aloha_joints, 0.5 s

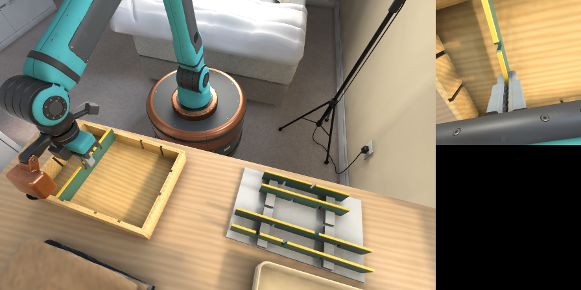R joints 15 7 104 0 68 -3, 691 -167 70, 2 -1 -100, 21 98 0, 4. Camera 950 201 616, -55 -4 -84, -11 99 3
[0.258, 0.116, 1.812, -0.002, 1.186, -0.047, 0.03]

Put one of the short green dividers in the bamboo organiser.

[0.258, 0.135, 1.832, -0.003, 1.166, -0.047, 0.00]
